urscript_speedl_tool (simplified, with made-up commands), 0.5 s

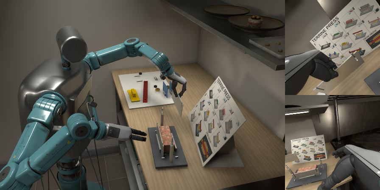R -52 624 799, 28 65 71, 93 0 -37, 96, tips 15 -12 123, 24 105 124, 6 106 125. L 190 703 1234, -2 100 0, -99 -2 -14, 0, tips 15 -40 124, 24 -54 125, 6 -54 126. Base. Camera 893, 0 50 87, 100 0 0

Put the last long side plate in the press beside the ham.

right: speedl(in_tool([0.000, 0.000, 0.000, 0.00, 0.00, 0.00]), a=5)
right: rq_move(0)
right: set_thumb([0.000, 0.000, 0.000])
right: set_index([0.000, 0.000, 0.000])
right: set_middle([0.000, 0.000, 0.000])
left: speedl(in_tool([0.233, 0.068, 0.051, 0.00, 0.00, 0.03]), a=5)
left: rq_move(255)
left: set_thumb([0.000, 0.000, 0.000])
left: set_index([0.000, 0.000, 0.000])
left: set_middle([0.000, 0.000, 0.000])
set_base([0.000, 0.000, 0.000])
